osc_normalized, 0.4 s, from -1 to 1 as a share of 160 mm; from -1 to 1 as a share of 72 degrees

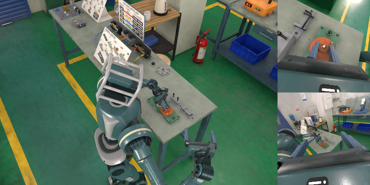R 316 -352 495, 44 89 -13, 89 -45 -1, 110. L 436 139 57, 33 -63 -71, -89 -46 0, 32. Base. Camera -195 -826 1467, 26 62 -74, 93 -37 1

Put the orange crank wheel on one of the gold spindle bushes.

[0.000, 0.000, 0.000, 0.000, 0.000, 0.000, -1.00, -0.003, 0.003, 0.000, 0.002, 0.000, 0.216, 1.00, 0.000, 0.000, 0.000]
